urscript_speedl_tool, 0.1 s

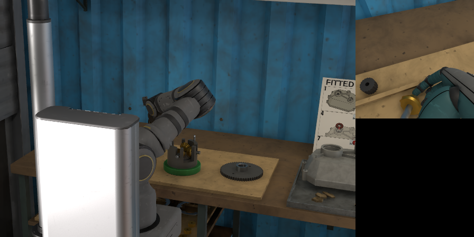R -87 723 1910, -61 73 31, 77 45 45, 33, tips 13 8 104, 13 70 105, 6 36 62. Base. Camera 760, 1 31 95, 100 -2 0

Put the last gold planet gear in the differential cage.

speedl(in_tool([0.000, 0.000, 0.000, 0.00, 0.00, 0.00]), a=5)
rq_move(155)
set_thumb([0.000, 0.015, 0.000])
set_index([0.002, -0.017, 0.000])
set_middle([0.000, 0.000, 0.000])
set_base([0.000, 0.000, 0.00])
